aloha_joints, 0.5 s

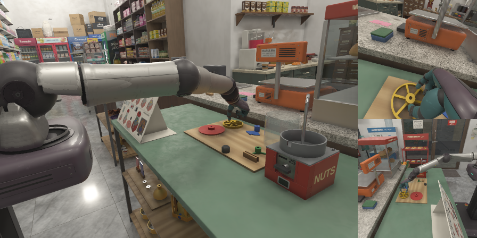R joints 3 93 70 33 95 -35 -129, 839 221 57, 6 40 -92, 99 -15 0, 24, tips 15 20 124, 15 74 125, 6 44 74, -10 40 66, -21 39 59. Torso joints 721. Base. Camera 128 -511 391, 45 84 -31, 87 -50 -7
[0.055, 1.615, 1.217, 0.572, 1.662, -0.606, -2.245, 0.25, 0.015, 0.020, 0.124, 0.015, 0.074, 0.125, 0.006, 0.044, 0.074, -0.010, 0.040, 0.066, -0.021, 0.039, 0.059, 0.721, 0.000, 0.000, 0.000]

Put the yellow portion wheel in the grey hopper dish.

[0.014, 1.663, 1.223, 0.502, 1.666, -0.581, -2.273, 0.16, 0.015, 0.026, 0.124, 0.015, 0.067, 0.126, 0.006, 0.044, 0.075, -0.010, 0.040, 0.066, -0.021, 0.039, 0.060, 0.721, 0.000, 0.000, 0.000]
